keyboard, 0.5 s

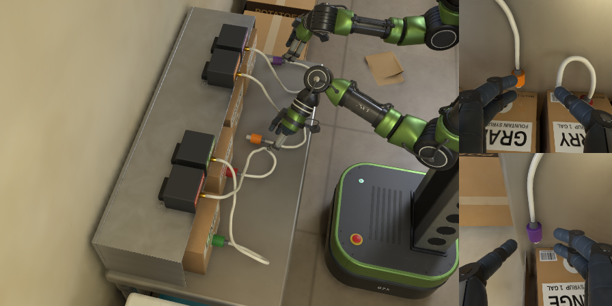R 204 1187 1231, -40 92 5, -13 0 -99, 48, tips 0 -33 146, 12 32 146, -12 32 147. L 132 1168 847, -40 91 10, -26 -1 -96, 49, tips 0 34 146, 12 -32 147, -12 -32 147. Base. Camera 2000, 0 83 56, 100 0 0

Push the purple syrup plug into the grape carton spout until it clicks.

R> a5 f5 w3 L> a13 f19 w28 l1 x1
